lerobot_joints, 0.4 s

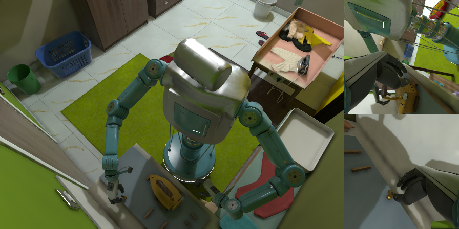R joints 54 27 -54 75 47 -53 26, 601 -134 99, -5 20 -98, 97 25 0, 22, tips 15 28 124, 24 65 125, 6 65 125. L joints 42 62 -59 101 125 -63 -124, 372 198 127, 26 -48 -84, 61 75 -24, 16, tips 16 -31 125, 24 -62 125, 6 -62 125. Torso joints 350. Base. Camera 621 179 1274, -42 -25 -87, -52 86 1
{"right_j1.pos": 53.8, "right_j2.pos": 27.1, "right_j3.pos": -54.5, "right_j4.pos": 74.7, "right_j5.pos": 47.4, "right_j6.pos": -53.2, "right_j7.pos": 26.2, "right_grip.pos": 23, "right_thumb_x.pos": 15.2, "right_thumb_y.pos": 28.4, "right_thumb_z.pos": 124.2, "right_index_x.pos": 23.7, "right_index_y.pos": 65.2, "right_index_z.pos": 125.1, "right_middle_x.pos": 6.0, "right_middle_y.pos": 65.4, "right_middle_z.pos": 125.1, "left_j1.pos": 42.2, "left_j2.pos": 62.4, "left_j3.pos": -59.4, "left_j4.pos": 100.9, "left_j5.pos": 125.3, "left_j6.pos": -62.7, "left_j7.pos": -123.9, "left_grip.pos": 17, "left_thumb_x.pos": 15.6, "left_thumb_y.pos": -30.9, "left_thumb_z.pos": 124.7, "left_index_x.pos": 24.3, "left_index_y.pos": -61.7, "left_index_z.pos": 125.1, "left_middle_x.pos": 6.3, "left_middle_y.pos": -62.2, "left_middle_z.pos": 125.4, "t1.pos": 350.0, "forward.pos": 0.0, "left.pos": 0.0, "turn_left.pos": 0.0}

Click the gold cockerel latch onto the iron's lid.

{"right_j1.pos": 52.1, "right_j2.pos": 25.0, "right_j3.pos": -57.1, "right_j4.pos": 69.9, "right_j5.pos": 46.1, "right_j6.pos": -47.1, "right_j7.pos": 26.1, "right_grip.pos": 22, "right_thumb_x.pos": 15.3, "right_thumb_y.pos": 31.4, "right_thumb_z.pos": 123.6, "right_index_x.pos": 23.7, "right_index_y.pos": 64.3, "right_index_z.pos": 125.2, "right_middle_x.pos": 6.0, "right_middle_y.pos": 64.0, "right_middle_z.pos": 124.6, "left_j1.pos": 42.2, "left_j2.pos": 62.3, "left_j3.pos": -59.4, "left_j4.pos": 100.8, "left_j5.pos": 125.3, "left_j6.pos": -62.7, "left_j7.pos": -124.0, "left_grip.pos": 16, "left_thumb_x.pos": 15.7, "left_thumb_y.pos": -31.4, "left_thumb_z.pos": 124.2, "left_index_x.pos": 24.2, "left_index_y.pos": -61.1, "left_index_z.pos": 125.1, "left_middle_x.pos": 6.0, "left_middle_y.pos": -62.9, "left_middle_z.pos": 125.5, "t1.pos": 350.3, "forward.pos": 0.0, "left.pos": 0.0, "turn_left.pos": 0.0}
